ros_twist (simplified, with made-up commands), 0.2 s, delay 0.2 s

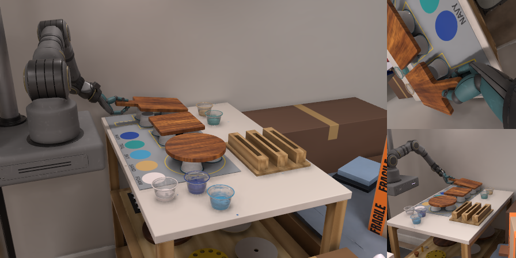R 346 453 85, 99 13 1, 3 -20 -98, 11, tips 13 26 104, 19 51 104, 5 48 106. Base. Camera 53 -1080 616, 33 86 -38, 94 -35 0

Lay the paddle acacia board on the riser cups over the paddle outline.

twist: {linear: {x: 0.002, y: 0.000, z: -0.038}, angular: {x: 0.00, y: 0.00, z: 0.00}}
gripper: {position: 0.000}
thumb: {thumb_x: -0.005, thumb_y: -0.003, thumb_z: 0.002}
index: {index_x: 0.000, index_y: 0.000, index_z: 0.000}
middle: {middle_x: 0.000, middle_y: 0.000, middle_z: 0.000}
cmd_vel: {linear: {x: 0.000, y: 0.000}, angular: {z: 0.00}}
